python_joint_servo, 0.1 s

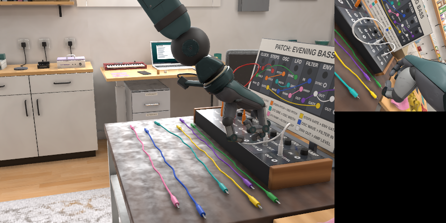R joints 42 47 98 -6 -26, 530 -426 929, -9 -27 -96, 93 -37 2, 8, tips 18 31 106, 18 63 108, 6 43 74. Torso joints 705. Camera -10 -821 1188, 61 75 -28, 78 -63 -1
arm.servo_j([0.734, 0.822, 1.705, -0.101, -0.457])
arm.gripper.move(0.008)
arm.move_thumb(0.018, 0.031, 0.106)
arm.move_index(0.018, 0.063, 0.108)
arm.move_middle(0.006, 0.043, 0.074)
torso.move(0.705)

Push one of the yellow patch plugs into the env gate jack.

arm.servo_j([0.791, 0.900, 1.642, -0.096, -0.418])
arm.move_thumb(0.018, 0.030, 0.106)
arm.move_middle(0.006, 0.044, 0.074)
